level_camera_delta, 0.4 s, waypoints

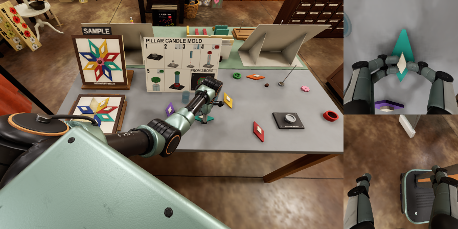R 180 923 -374, -45 78 -43, -84 -22 50, 126, tips 0 -75 146, 12 74 147, -12 74 147. L 165 695 466, 0 100 0, -5 0 -100, 12, tips 0 19 129, 12 -11 130, -12 -10 130. Base. Head 32 55. Camera 1553, 0 82 57, 100 0 0

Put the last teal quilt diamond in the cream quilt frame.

R500500500500500500500i500500500m500500500 L500491501500500500488t500492497i500506497m500506497 B500500500
